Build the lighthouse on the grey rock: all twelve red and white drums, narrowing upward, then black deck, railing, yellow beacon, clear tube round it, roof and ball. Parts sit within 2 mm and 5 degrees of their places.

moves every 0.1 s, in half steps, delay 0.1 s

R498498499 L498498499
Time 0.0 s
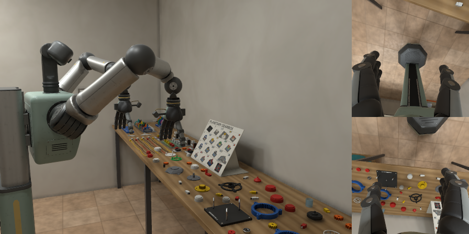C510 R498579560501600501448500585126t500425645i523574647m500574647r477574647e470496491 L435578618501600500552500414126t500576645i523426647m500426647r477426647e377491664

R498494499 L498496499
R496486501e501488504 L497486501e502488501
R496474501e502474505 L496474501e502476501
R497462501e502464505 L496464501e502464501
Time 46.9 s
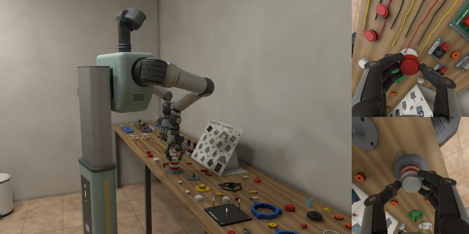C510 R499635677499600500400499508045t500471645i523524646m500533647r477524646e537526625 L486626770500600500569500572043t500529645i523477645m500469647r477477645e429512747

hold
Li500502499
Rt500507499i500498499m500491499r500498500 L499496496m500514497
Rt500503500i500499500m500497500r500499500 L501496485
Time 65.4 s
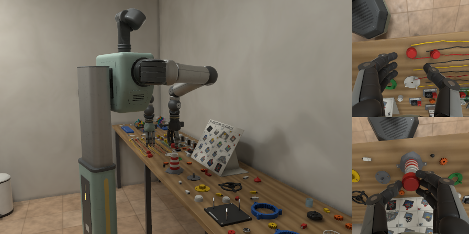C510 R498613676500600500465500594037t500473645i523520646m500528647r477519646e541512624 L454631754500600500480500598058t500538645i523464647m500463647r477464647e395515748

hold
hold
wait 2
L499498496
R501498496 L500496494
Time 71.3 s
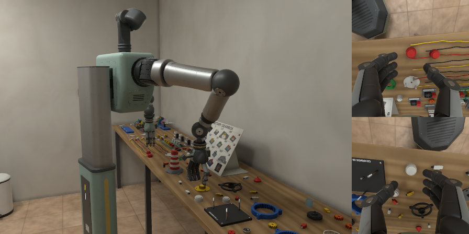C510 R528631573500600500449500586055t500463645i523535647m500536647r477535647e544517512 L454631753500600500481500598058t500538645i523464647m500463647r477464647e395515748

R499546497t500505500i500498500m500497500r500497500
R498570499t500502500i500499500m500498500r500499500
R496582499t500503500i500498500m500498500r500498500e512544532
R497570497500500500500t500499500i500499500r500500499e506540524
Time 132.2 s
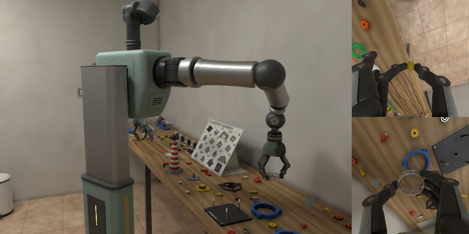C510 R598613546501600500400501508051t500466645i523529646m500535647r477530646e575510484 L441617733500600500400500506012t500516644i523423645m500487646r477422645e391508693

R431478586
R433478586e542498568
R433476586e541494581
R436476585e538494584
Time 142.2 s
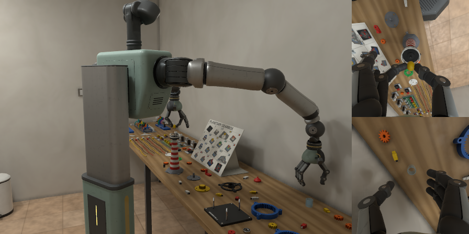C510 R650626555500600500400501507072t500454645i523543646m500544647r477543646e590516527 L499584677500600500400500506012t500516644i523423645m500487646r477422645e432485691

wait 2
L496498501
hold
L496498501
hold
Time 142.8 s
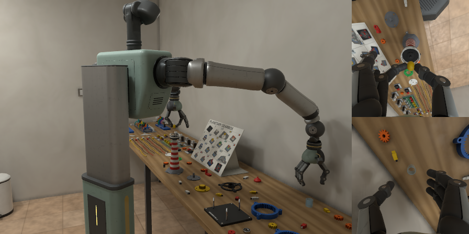C510 R650626555500600500400500507072t500454645i523543646m500544647r477543646e590516527 L498584677500600500400500506012t500516644i523423645m500487646r477422645e432485691

hold
R494520498t500503500i500497500m500498500r500497500 L498518499
R494544498t500506500i500493500m500494500r500493500 L498536499
R494568500t500509500i500490500m500491500r500490500 L498544499
R495582502t500511500i500489500m500489500r500489500 L498540499
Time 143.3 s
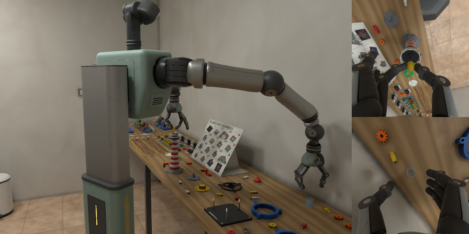C510 R649635555500600500400500508063t500459645i523538646m500540647r477538646e589522531 L499591677500600500400500506012t500516644i523423645m500487646r477422645e433488691

R496572499t500510500i500495500m500494500r500495500 L498528499
R496548499t500505500i500495500m500495500r500495500 L496514499500500500500
R496520499t500501499i500499500m500499499r500499500 L496508499
Rt500507499i500495500m500495499r500495500 L496508499
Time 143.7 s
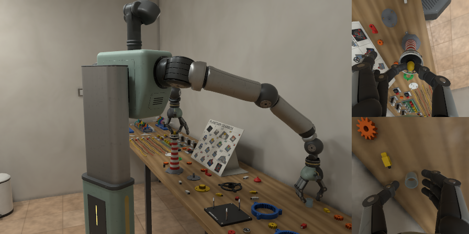C510 R649647555500600500400500507048t500467645i523531646m500533647r477531646e587532538 L499595677500600500400500506012t500516644i523423645m500487646r477422645e434491692

Rt500502500i500499500m500498500r500499500
R496496501t500503500i500499500r500499500
Rt500499500m500499500
Rm500499500
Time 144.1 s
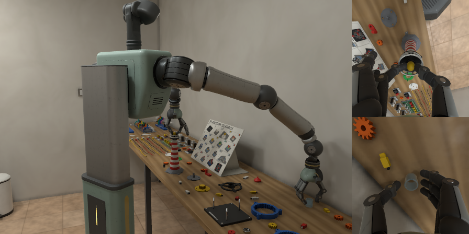C510 R649647555500600500400500507043t500469645i523529646m500530647r477529646e587532538 L499596677500600500400500506012t500516644i523423645m500487646r477422645e434492692

hold
hold
R494496500
R493494502
hold
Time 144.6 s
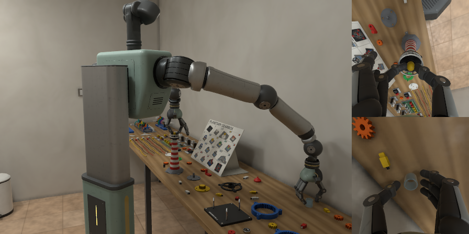C510 R649647555500600500400500507043t500469645i523529646m500530647r477529646e587531537 L499596677500600500400500506012t500516644i523423645m500487646r477422645e434492692

R494496500
hold
hold
R499498497t500501500i500499500m500498500r500499500 Lt500490496m500513495
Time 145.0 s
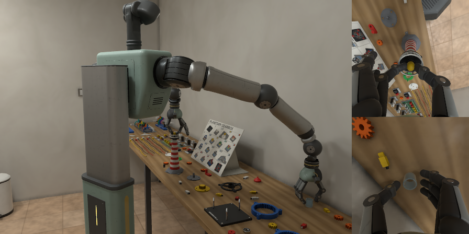C510 R649647555500600500400500507043t500469645i523529646m500530647r477529646e587531537 L499596677500600500400500506012t500516644i523423645m500487646r477422645e434492692

R501500496t500505500i500495500m500495500r500495500 Lt500497499m500505499
Rt500508500i500492500m500492500r500492500 Lt500501500m500499500
Rt500511500i500489500m500490500r500489500
Rt500503500i500498500m500498500r500498500 Lt500501500
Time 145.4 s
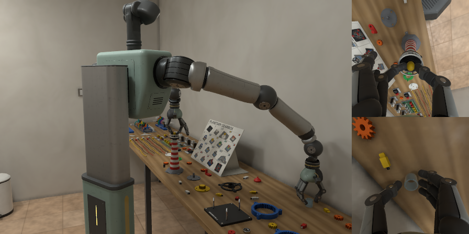C510 R649648555500600500400500507028t500476645i523521647m500522647r477521647e587532538 L499596677500600500400500506016t500518644i523423645m500485646r477422645e434492692

Rt500513496i500494498m500493498r500494498 Lt500501500m500499500
Rt500524489i500489496m500486495r500489496 Lt500503500m500498500
Rt500530484i500485494m500481493r500485494 L496498499m500497500
R496494501t500525487i500489496m500478492r500489496 L496492499t500503500
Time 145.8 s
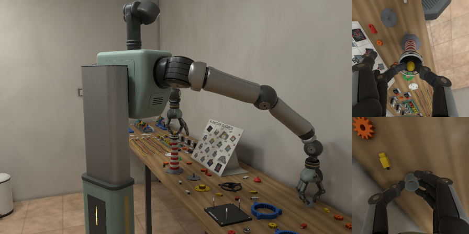C510 R649647555500600500400500507024t500486641i523509642m500528648r477511643e587532538 L499596677500600500400500506018t500519644i523423645m500484646r477422645e434492692

R496490501t500522490i500492498m500470489r500491498 L498486499t500503500m500497500
R496474499t500518492i500496500m500467488r500494499 L498478499i500497499r500497499
R494454500t500517493i500498500 L496472501500504500500t500500501i500487493m500498500r500488494e499480496
R487428506t500516494i500501501m500469490r500496499 L496466499500516500500i500486492r500486492e500472494
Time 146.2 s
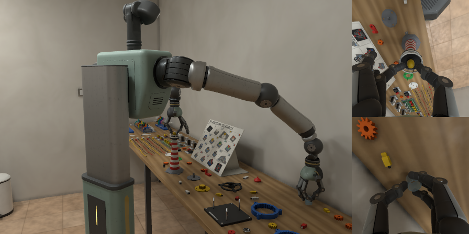C510 R649641556501600500400501507024t500486642i523504641m500527648r477509643e588527534 L499591677500600500400500509023t500521645i523415642m500481646r477415642e433489691

R476410515t500514495i500502501m500476493r500498499 L496460499500528500500t500500501i500484490r500486492
R458408529t500512496i500504502m500479494r500499500 L496460501500534500500i500487491r500487491
R440420544t500510496i500504501m500480494r500501500 L493464502500534500500i500490492r500490492
R429434555t500507498i500505502m500481495r500502501 L490470503500534500500i500494495
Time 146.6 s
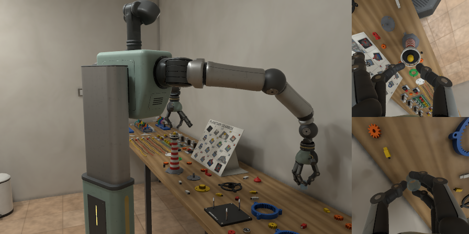C510 R639622563501600500400501508024t500485643i523508643m500527648r477510644e589513522 L498583677500600500406500533024t500522645i523400632m500480646r477402633e432483690

R423448562t500505498i500504502m500483495r500503501 L490478505500534500500r500496496
R418458564t500504498i500504501r500503501 L487486508500534500500r500496496
R415464565t500504499i500503501r500503501 L481492510498532499500
R415468565t500506499i500500501m500478494r500501501 L476496515498534499500
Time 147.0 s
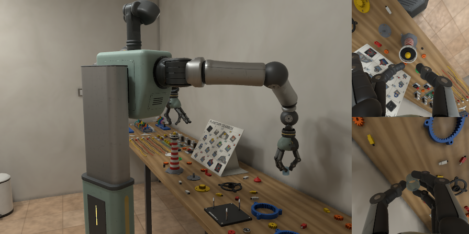C510 R624615575501600500400501508025t500482644i523512644m500526647r477512644e589509519 L496580678500600500416500554024t500522645i523398629m500480646r477402633e429480690

R414470567t500509497i500498500r500499500 L472500520500534500500e478488501
R414470567t500511496m500481494r500498499 L467504526500534500500r500496496e478492501
R414470567t500510497i500499500m500486496r500499500 L466506530500534500500
R414470567t500508497i500501500 L464508534500534500500
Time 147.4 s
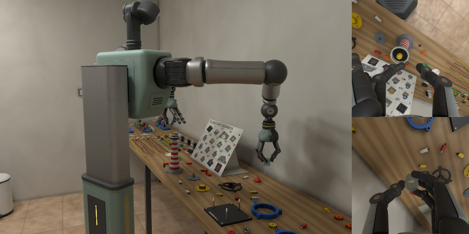C510 R603607592501600500400501508025t500481645i523511645m500524647r477512645e590508524 L489581685500600500435500576024t500522645i523398629m500480646r477402634e422479691

R414470567t500507498i500502501m500487497r500501501e506490555 L464510536501534498500
R415470565t500505499i500503501m500488497r500502501e504484561 L464512536501534498500r500496496
R415470565e497472573 L466510535500534500500
R414470567t500504498e494462581 L468512535502534501500
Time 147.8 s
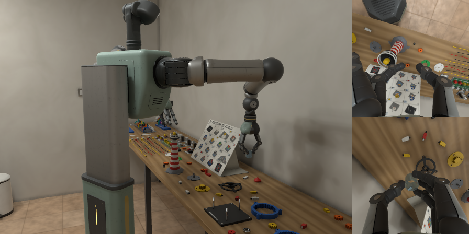C510 R587602605501600500400501508026t500480645i523513645m500523648r477513645e590504537 L482584692500600500454500589024t500522645i523398629m500480646r477403634e415480692

R417470566t500504498i500502500m500490497r500502500e490464581 L470514536502534501500e481516506
R416470563e486470582 L472514537500534500500e480526508
R415472565t500506498i500501500m500489496r500501500e477466587 L474518537500534500500r500496497
R416470568t500509497i500499499m500487496r500499499e473468588 L483518536501534498500
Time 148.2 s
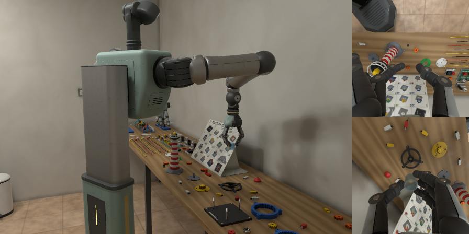C510 R569596620500600500400500508026t500479645i523515645m500522647r477515646e587496555 L477588700500600500479500598024t500522645i523398629m500480646r477402634e410483693

R415470565t500513496i500496499m500486496r500496499e470478585 L489520532500534500500e498520506
R418470564t500514495m500485495e461474584 L495522526500534500500r500496496e506530508
R417470566t500514495i500497499r500497499e452466587 L501528522500534500500
R418470564t500512496i500499500m500486496e450474582 L504534518502534501500r500496497
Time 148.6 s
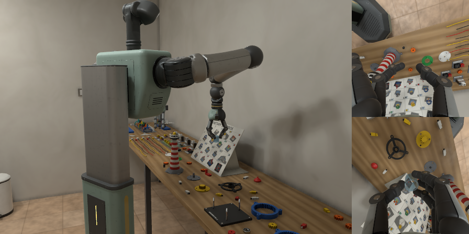C510 R548589637500600499400500508025t500481645i523511644m500523647r477511645e579489574 L475594708500600499508501600024t500522645i523398629m500480646r477401632e411488694

R416472563t500510497m500486496r500499500e449488577 L503540514502534501500r500497498e519530507
R415472565t500509497i500501500m500487496r500501500e443488577 L506544513501534498500r500497497e517540506
R415474565t500508497e431474575 L506546513501534498500e520536505
R417478566t500507498i500502501e426478571 L506546513500534500500r500498498
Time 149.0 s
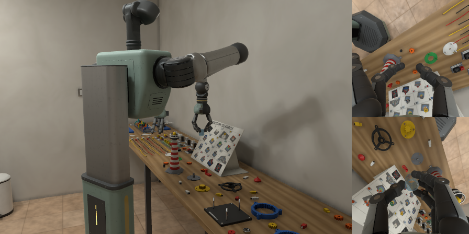C510 R530583652500600499400500507025t500481645i523512644m500524648r477512645e566484591 L477604711500600500534500594024t500522645i523398629m500480646r477400631e414494695

R417480566r500501501e425490569 L505544510500534500500e521532501
R418482564502500501500m500485495e421500565 L506540506501534498500e515536501
R416486563t500507498m500486496 L507536505501534498500e516532502
R416490561t500506498m500488497 L507530505503534499500e519518500
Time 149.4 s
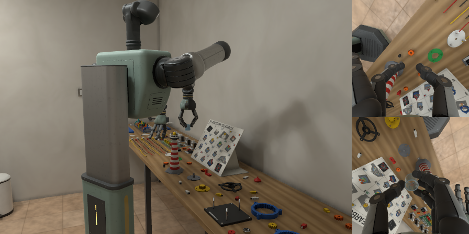C510 R513580665500600500400500507025t500480645i523513645m500523647r477513645e548483605 L478613713500600499554501584024t500522645i523398629m500480646r477399631e417501696

R422492559 L505526504502532501500
R441496547t500505498i500501500r500501500 L504518501500524500500
R459498530m500489497 L503512499500514500500e508516501
R480498514 L501506496
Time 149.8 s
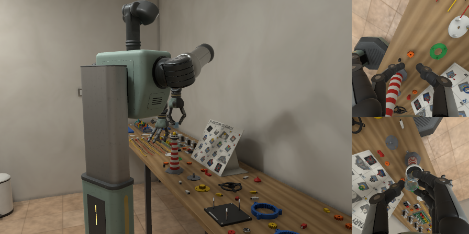C510 R499580677500600500400500507026t500479645i523514645m500523648r477514646e533485613 L478618715500600500569500572024t500522645i523398629m500480646r477399631e420503696

Rt500507498m500487496
Rt500509498i500499500r500499500
R500498494t500509497m500486495
hold
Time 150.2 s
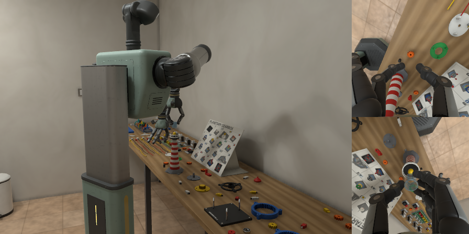C510 R499580677500600500400500507025t500479645i523513645m500523647r477513646e532485614 L479618714500600500569500572024t500522645i523398629m500480646r477399630e420504696

Rm500488496
R501500496t500508498
R504500495t500507498i500501500 L501496496
R505500493t500506498m500488497
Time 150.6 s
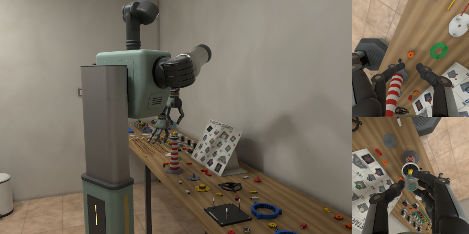C510 R499580677500600500400500507025t500479645i523513645m500523647r477513645e532485613 L479618715500600500569500572024t500522645i523398629m500480646r477399630e420504696

Rm500489497r500501500
Rm500488497
Rm500487496
R499506497t500507498
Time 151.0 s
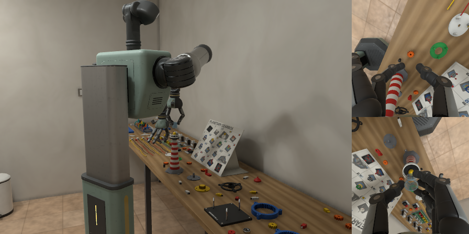C510 R499580677500600500400500507025t500479645i523514645m500523647r477514646e533486613 L479618714500600500569500572024t500522645i523398629m500480646r477399630e420504696

R498524495t500508498r500499500
R496540494i500499500m500487496
R498548495
R499542496m500488497
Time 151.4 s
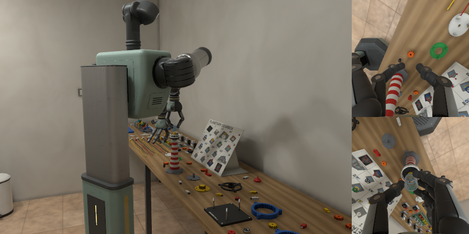C510 R499588677500600500400500507025t500479645i523513645m500523647r477513645e532491615 L479618714500600500569500572024t500522645i523398629m500480646r477399630e420504696

R499526496
R499512496t500506498i500501500m500489497r500501500 L499498496
R499508496t500505498m500490497
R501508496i500502500r500502500
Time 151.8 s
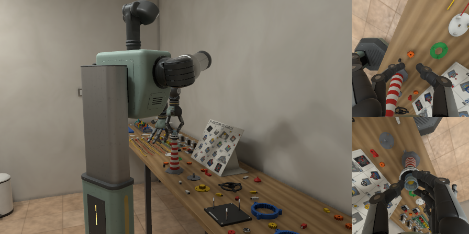C510 R499593676500600500400500507026t500479645i523514645m500523647r477514646e532493615 L479618714500600500569500572024t500522645i523398629m500480646r477399630e420504696

hold
Rt500507498i500501500m500488497r500501500
Rt500510497i500498500m500487497r500498500
Rt500512496i500497499m500486496r500497499
Rt500507498i500498500m500491498r500498500 Lt500503500m500497501
R499498496501500498500t500501500i500501500m500498500r500501500 Lt500506500m500494501
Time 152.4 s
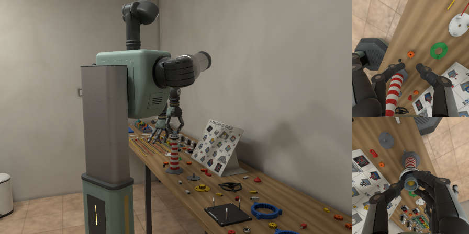C510 R499593676500600500400500507025t500480645i523513645m500523647r477513645e532494615 L479618714500600500569500572025t500522645i523398629m500480646r477399630e420504696

Rt500499500i500503500m500500499r500503500 Lm500494500
Rt500498500i500503500m500500499r500503500
Ri500503500m500500499r500503500
Rt500498500i500503500m500501500r500503500
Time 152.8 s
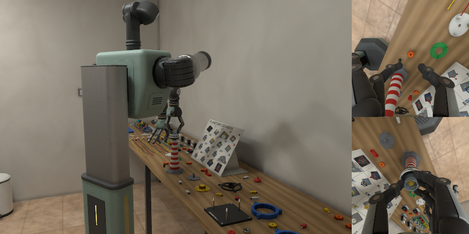C510 R499593676501600500400501507029t500477646i523515645m500524647r477515645e532494615 L479618714500600500569500572035t500527645i523398629m500475646r477399630e420504696

Rt500495499i500505500m500504500r500505500
Rt500492500i500510501m500507500r500510501
R501490496t500491500i500513501m500509500r500513501
R501472496m500505500
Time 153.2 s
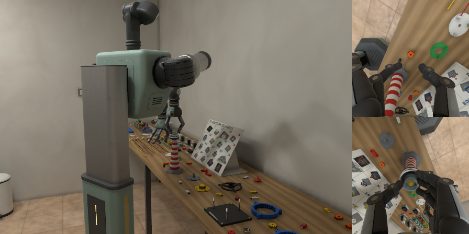C510 R499592676501600500400501507041t500471645i523524646m500530647r477524646e532493615 L479618714500600500569500572036t500527645i523398629m500474646r477399630e420504696

R509456493500496500500m500501500
R524454479500492500500
R548464462500492500500t500499500e545466474
R572484447500492500500
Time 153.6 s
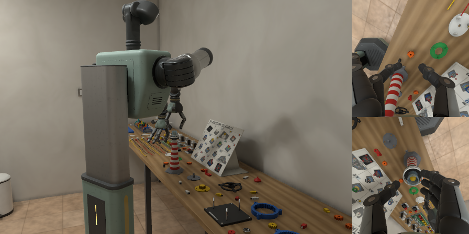C510 R502584674501600500400501504046t500467645i523530646m500532647r477530646e539486611 L478618714500600500569500572036t500527645i523398629m500474646r477399630e420504696

R588502438499490502500
R593514436497490501500
R594522438498490499500
R590526443500490500500e562502450
